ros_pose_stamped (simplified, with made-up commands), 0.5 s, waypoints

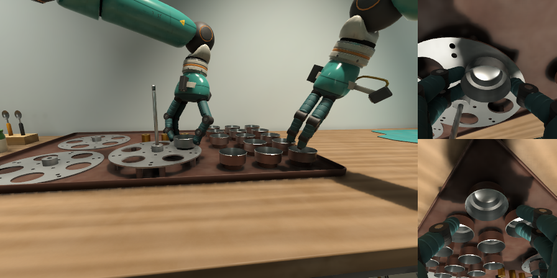R 615 45 68, 9 35 -93, -97 25 0, 65, tips 0 -42 146, 12 41 147, -12 41 147. L 543 295 54, -25 3 -97, -8 -100 -1, 48, tips 0 33 145, 12 -32 147, -12 -32 147. Base. Head 27 13. Camera 177 43 149, 87 45 -22, 46 -89 0
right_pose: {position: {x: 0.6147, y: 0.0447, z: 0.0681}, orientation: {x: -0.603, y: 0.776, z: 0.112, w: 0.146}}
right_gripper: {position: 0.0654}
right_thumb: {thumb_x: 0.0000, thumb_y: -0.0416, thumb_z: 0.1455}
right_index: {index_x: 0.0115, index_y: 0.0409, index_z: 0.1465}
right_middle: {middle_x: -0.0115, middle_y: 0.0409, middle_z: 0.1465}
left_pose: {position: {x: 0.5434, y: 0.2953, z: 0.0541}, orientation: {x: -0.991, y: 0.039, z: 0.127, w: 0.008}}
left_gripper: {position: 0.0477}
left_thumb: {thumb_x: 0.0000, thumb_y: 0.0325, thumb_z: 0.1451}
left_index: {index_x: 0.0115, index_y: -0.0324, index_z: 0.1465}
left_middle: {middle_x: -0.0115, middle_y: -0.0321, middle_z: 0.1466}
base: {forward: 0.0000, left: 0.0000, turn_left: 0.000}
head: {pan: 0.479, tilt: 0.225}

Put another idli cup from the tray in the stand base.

right_pose: {position: {x: 0.6138, y: 0.0420, z: 0.0601}, orientation: {x: -0.603, y: 0.776, z: 0.112, w: 0.146}}
right_gripper: {position: 0.0657}
right_thumb: {thumb_x: 0.0000, thumb_y: -0.0425, thumb_z: 0.1457}
right_index: {index_x: 0.0115, index_y: 0.0413, index_z: 0.1464}
right_middle: {middle_x: -0.0115, middle_y: 0.0413, middle_z: 0.1464}
left_pose: {position: {x: 0.5434, y: 0.2953, z: 0.0481}, orientation: {x: -0.991, y: 0.039, z: 0.125, w: 0.004}}
left_gripper: {position: 0.0337}
left_thumb: {thumb_x: 0.0000, thumb_y: 0.0216, thumb_z: 0.1430}
left_index: {index_x: 0.0115, index_y: -0.0238, index_z: 0.1452}
left_middle: {middle_x: -0.0115, middle_y: -0.0234, middle_z: 0.1453}
base: {forward: -0.0004, left: -0.0004, turn_left: 0.000}
head: {pan: 0.478, tilt: 0.223}
